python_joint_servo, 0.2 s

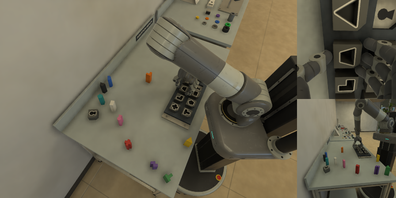R joints 9 58 -59 138 69 53 62, 190 -300 60, -6 3 -100, -87 49 7, 57, tips 0 -40 176, 30 40 178, 0 40 178, -30 30 176. Torso joints 881. Base. Camera 460 321 927, -4 -52 -85, -100 1 3
arm.servo_j([0.153, 1.009, -1.027, 2.414, 1.200, 0.920, 1.085])
arm.gripper.move(0.057)
arm.move_thumb(0.000, -0.040, 0.176)
arm.move_index(0.030, 0.040, 0.178)
arm.move_middle(0.000, 0.040, 0.178)
arm.move_ring(-0.030, 0.030, 0.176)
torso.move(0.881)
base.move(0.000, 0.000, 0.000)

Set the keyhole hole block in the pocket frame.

arm.servo_j([0.140, 0.990, -1.050, 2.420, 1.166, 0.926, 1.102])
arm.gripper.move(0.058)
arm.move_thumb(0.000, -0.041, 0.176)
arm.move_ring(-0.030, 0.038, 0.177)
